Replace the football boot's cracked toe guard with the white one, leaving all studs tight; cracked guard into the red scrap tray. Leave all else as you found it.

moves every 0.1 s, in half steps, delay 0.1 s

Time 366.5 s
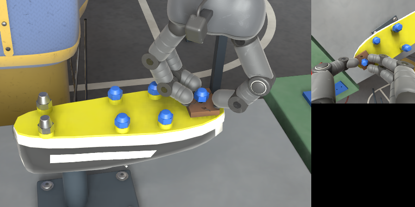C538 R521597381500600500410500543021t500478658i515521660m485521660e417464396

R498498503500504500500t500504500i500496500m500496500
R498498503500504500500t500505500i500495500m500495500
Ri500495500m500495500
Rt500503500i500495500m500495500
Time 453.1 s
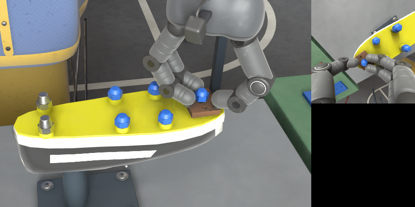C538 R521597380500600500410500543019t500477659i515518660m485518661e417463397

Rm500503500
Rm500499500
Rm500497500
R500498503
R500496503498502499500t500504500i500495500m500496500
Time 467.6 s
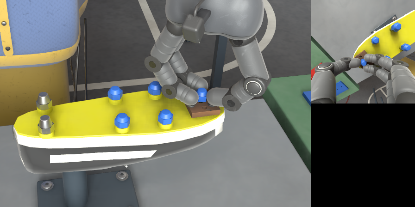C538 R521597381500600500410500544005t500484658i515511659m485511660e417464396

Rt500499500i500499500m500499500
Rt500498500i500501500m500501500
R499498502t500496500i500503500m500502500
Rt500496500i500504500m500503500
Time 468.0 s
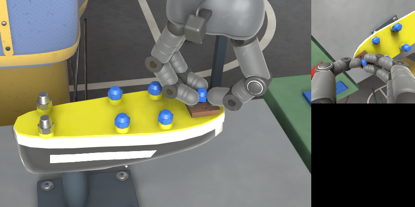C538 R521597381500600500410500543006t500483658i515512660m485512661e417464396

Rt500495500i500505500m500504500
Ri500507500m500510499
Ri500505500
Rm500505500
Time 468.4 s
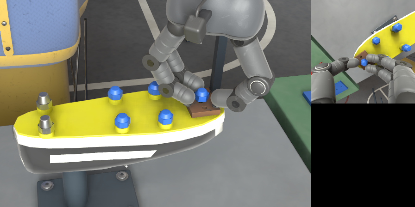C538 R521597381500600500410500543018t500478658i515518660m485518660e417464396

Rt500500501
Rm500499500
Rm500499500
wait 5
R500498503498502499500t500504500i500496500m500496500
Rt500505500i500495500m500495500
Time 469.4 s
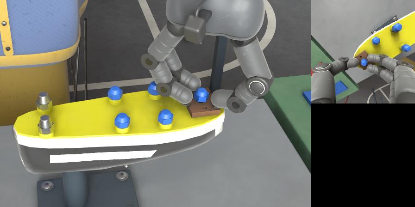C538 R521597381500600500410500544019t500479659i515520660m485520660e417464396

R500498503500502500500t500505500m500495500
Rt500504500i500495500m500495500
Rt500503500i500495500m500495500
Rt500503500i500495500m500495500
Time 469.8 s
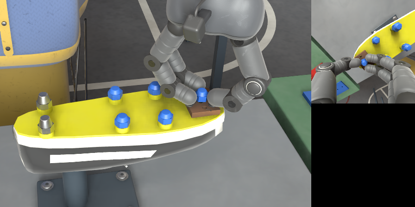C538 R521597381500600500411500545007t500484659i515514660m485514660e417464396

Rt500499499i500500501m500495500
Ri500501500m500495500
Rt500500499i500499499m500500499
R499498502500498500500t500503499i500497499m500499499
Rt500505498i500496498m500498498
R500496500500498500500t500503499i500498499m500498499
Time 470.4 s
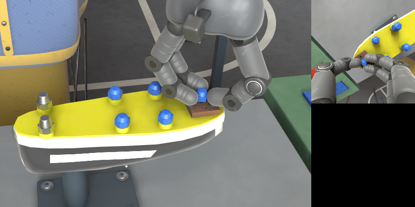C538 R521597381500600500410500544006t500484658i515512660m485511660e416464396

Rt500500499i500500499m500499500
Rt500498500i500502500m500501500
R499498502t500496500i500503500m500502500
Rt500495500i500504500m500504500
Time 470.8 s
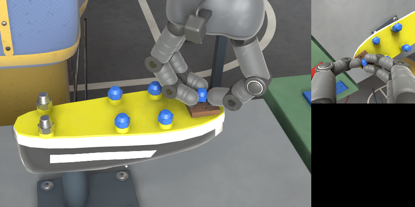C538 R521597381500600500410500543007t500483658i515513660m485512661e417464396

Rt500495500i500505500m500505500
Ri500506500m500509500
hold
Rm500504499
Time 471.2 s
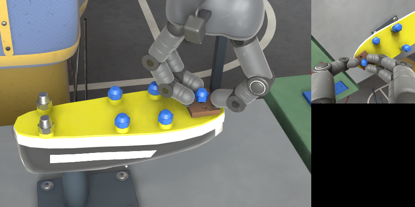C538 R521597380500600500410500543019t500478658i515519660m485520660e416464396

hold
Rm500499500
R500498503
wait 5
R500498503500502500500t500504500i500496500m500496500
Rt500505500i500495500m500495500
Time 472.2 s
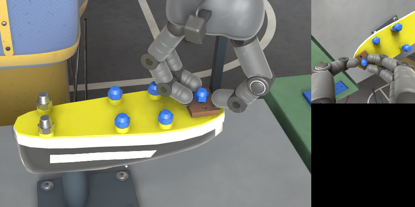C538 R521597381500600500410500544019t500479658i515520660m485520660e417464396

R500498503500502500500i500495500m500495500
Rt500503500i500495500m500495500
Rt500503500i500495500m500495500
Rt500503500i500495500m500495500
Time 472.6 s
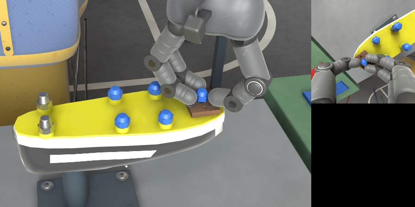C538 R521597381500600500411500545008t500483658i515514660m485513660e417464396

Rt500504500i500501500m500495500
Rt500499500i500501500m500495500
R499498502t500500499i500498499m500499499
R499498502499498502500t500502498i500495498m500498498
hold
R500498503500498500500i500498499m500499499
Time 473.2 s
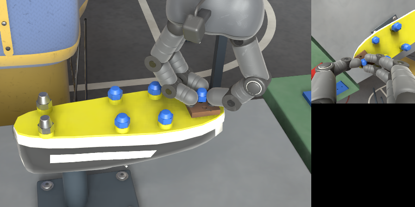C538 R521597381500600500410500544005t500484658i515512660m485511660e417464396

Rt500501500i500501500m500499500
Rt500499500i500502500m500501500
Rt500497500i500503500m500502500
Rt500496500i500504500m500504500
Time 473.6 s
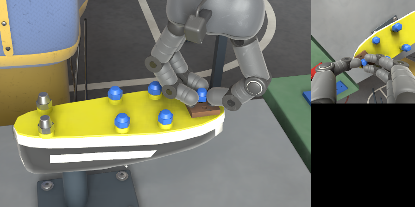C538 R521597381500600500410500543005t500484658i515513660m485511661e417464396

Rt500495500i500505500m500505500
Rt500496500i500507500m500510500
Ri500505500m500507500
hold
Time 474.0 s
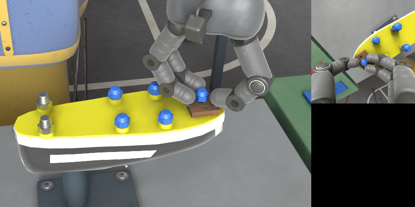C538 R521597381500600500410500543018t500479658i515519660m485518660e417464396

Rm500501500
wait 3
Ri500499500
hold
hold
R500498500
R500498500500502500500t500504500i500496500m500495499
Rt500505500i500495500
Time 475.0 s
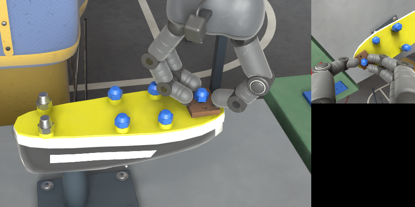C538 R521597381500600500410500543020t500478658i515520660m485521660e417464396

R499498502498502499500i500495500m500495500
Rt500503500i500495500m500495500
Rt500503500i500495500m500495500
Rt500503500i500495500m500495500
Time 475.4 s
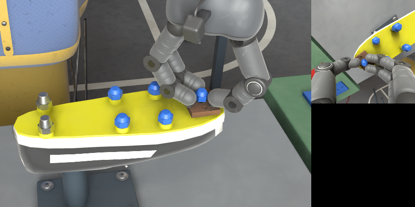C538 R521597380500600500411500545009t500483658i515514660m485515660e416464396

Rt500504500i500495500m500495500
Rt500498500i500499500m500495500
Rt500500499m500497500
R500498503500498500500t500502498i500498498m500498498
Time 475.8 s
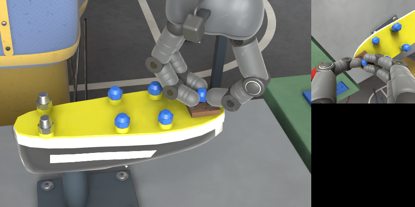C538 R521597381500600500411500545005t500484659i515511661m485512661e416464396

Rt500505498i500497498m500497497
R502498501500498500500t500504498m500497498
Rt500501500i500499500m500499500
Rt500498501i500501501m500501501
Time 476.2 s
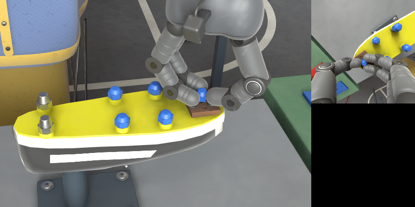C538 R521597381500600500410500544004t500485658i515511660m485512660e416464396

Rt500496500i500503500m500502500
R499498502t500495500i500504500m500503500
Rt500494500i500505500m500504500
Ri500509500m500509500
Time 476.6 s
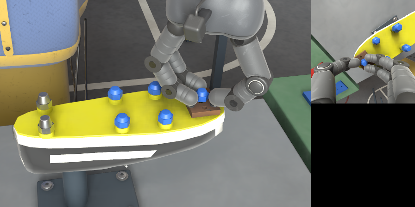C538 R521597381500600500410500543011t500481658i515514660m485514661e416464396

Rt500498500i500506500m500509499
Rm500505499
Rm500501499
Rm500499500
hold
R500498503500502500500m500499500
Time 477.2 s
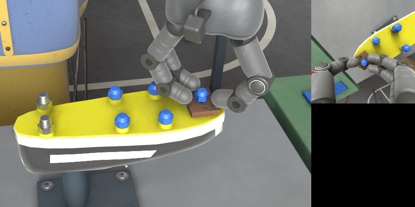C538 R521597380500600500410500543021t500478658i515520661m485522660e416464396

R500498503500504500500t500504500i500495499m500496500
Rt500505500m500495500
Ri500495500m500495500
Rt500503500i500495500m500495500
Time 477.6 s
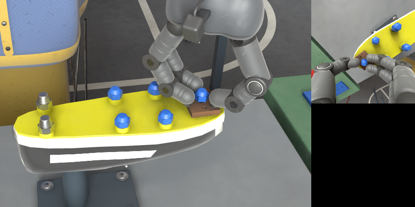C538 R521597381500600500411500545014t500481658i515517660m485518660e416464396

Rt500503500i500495500m500495500
Rt500503500i500495500m500495500
Rt500504500i500495500m500495500
Rt500499500i500500499m500495500
Ri500501500m500494500
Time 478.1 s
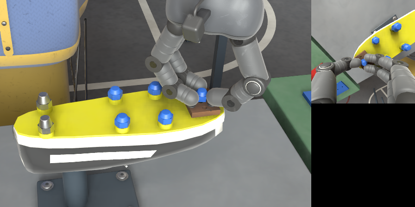C538 R521597381500600500411500545005t500484659i515511661m485512661e416464396

R500500503500498500500t500502499i500498499m500498499
Rt500505498i500496499m500498498
R502498501500498500500t500504498
Rt500500499i500500499m500499500
R499498502500498500500t500497500i500502500m500500501
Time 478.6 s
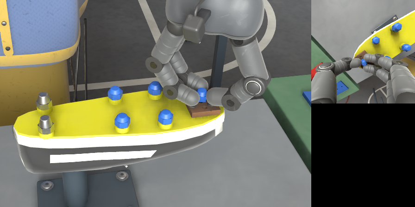C538 R521597381500600500410500544004t500485658i515511660m485511661e416464396

Rt500496501i500503500m500502501
Rt500495500i500504500m500503500
Rt500495500i500505500m500505500
Rt500496500i500507500m500511499
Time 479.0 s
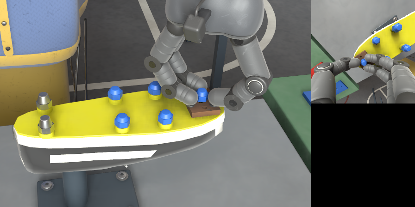C538 R521597381500600500410500543011t500480659i515514660m485513661e416464396

Rt500499500m500511499
R500498503m500507499
Rm500501500
Rm500498500
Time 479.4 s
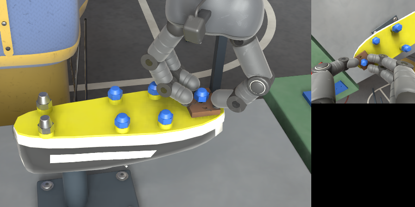C538 R521597381500600500410500543021t500478659i515520660m485523660e416464396

hold
R499498502499502502500m500498500
R500498503499504502500t500504500i500496500m500496500
R500498503500504500500t500505500i500495500m500495500
Ri500495500m500495500
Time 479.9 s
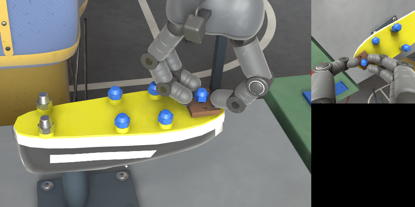C538 R521597381500600500410500545019t500479659i515520660m485520660e417464396

Rt500503500i500495500m500495500
Rt500503500i500495500m500495500
Rt500503500i500495500m500495500
Rt500499500i500495500m500495500
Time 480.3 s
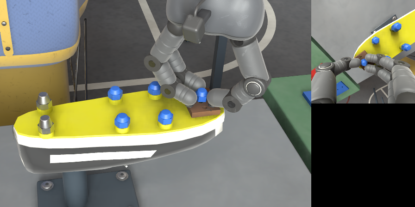C538 R521597381500600500411500545007t500484659i515513660m485514660e417464396

Ri500500499m500494500
Rt500500499i500499499m500499499
R500498503500498500500t500503498i500498498m500499498
R502498501500496500500t500505498i500496499m500498498
Rt500504499i500497499
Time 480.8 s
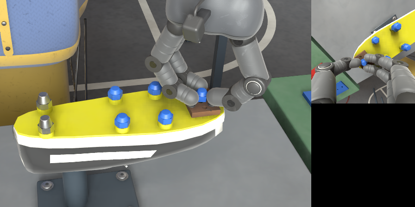C538 R521597381500600500410500544005t500484658i515511660m485511660e416464396

Rt500501500i500499500m500499500
Rt500497500i500502500m500501500
Rt500496500i500503500m500502500
Rt500495500i500504500m500504500
Rt500495500i500505500m500505500
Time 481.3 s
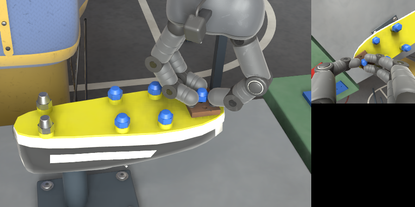C538 R521597381500600500410500544009t500482658i515513660m485513661e417464396

Rt500496500i500508500m500509500
Rt500498500i500506500m500506500
hold
Ri500501500
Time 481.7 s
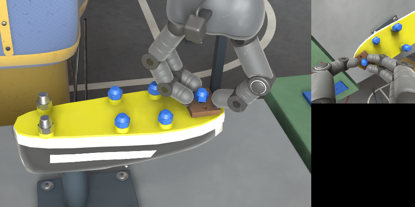C538 R521597381500600500410500544021t500477659i515521660m485521661e417464396

hold
Rm500500499
hold
R498498503500502500500t500505500i500495500m500495500
Rm500495500
Rt500505500i500495500m500495500
Rt500503500i500495500m500495500
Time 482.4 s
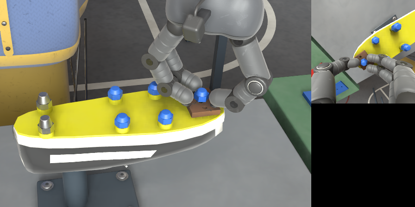C538 R520597381500600500410500544014t500481659i515517660m485518660e416464396

Rt500503500i500495500m500495500
Rt500498500i500495500m500495500
Ri500494500m500495500
Ri500499500m500495500
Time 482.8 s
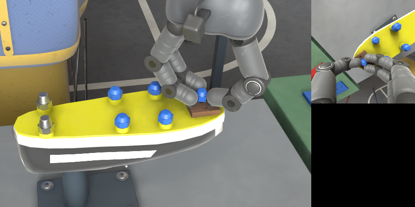C538 R520597381500600500410500544007t500482659i515512661m485512660e416464396

Rt500501499i500499499m500499499
Rt500504498i500498498m500499498
R502498501500498500500t500505498i500497498m500498498
Ri500497498e505498507
Rt500501500i500500499m500500499
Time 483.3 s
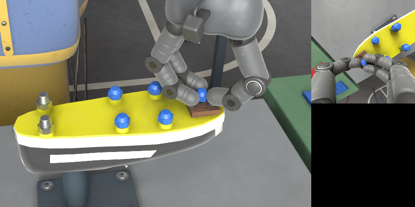C538 R520597381500600500410500544005t500484658i515510660m485511660e416464396

Rt500497501i500506500m500506500
Rt500494501i500510500m500509500
Ri500510500m500509500
Ri500506500
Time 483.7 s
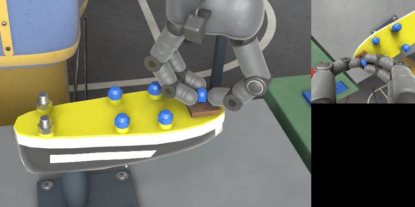C538 R521597381500600500410500544015t500480658i515517660m485517660e417463397

Ri500502500m500502500
hold
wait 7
R500500503500502500500t500505500i500496500m500496500
Rt500506500i500495500m500495500
